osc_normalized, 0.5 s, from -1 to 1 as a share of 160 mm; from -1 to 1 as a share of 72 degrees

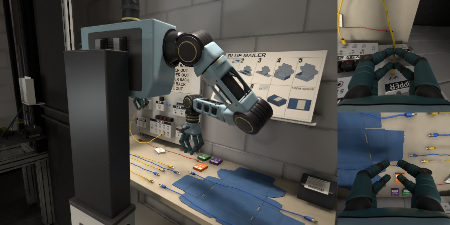R 290 -136 157, 0 0 -100, 15 99 0, 15, tips 19 -16 131, 19 15 131, -19 16 131, -19 -15 131. L 552 379 255, 23 20 -95, 5 97 22, 0, tips 18 9 130, 19 -7 130, -19 -8 129, -19 9 130. Base. Camera -529 -521 520, 83 52 -21, 53 -85 2

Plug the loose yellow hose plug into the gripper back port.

[-0.002, 0.001, 0.001, 0.000, 0.000, 0.000, 0.74, 0.000, 0.000, 0.000, 0.000, 0.000, 0.000, 0.000, 0.000, 0.000, 0.000, 0.000, 0.000, 0.013, 0.003, 0.003, 0.000, 0.000, 0.000, 1.00, 0.001, -0.007, -0.001, 0.000, 0.001, -0.004, 0.000, 0.007, -0.002, 0.000, -0.007, -0.002, 0.000, 0.000, 0.000]
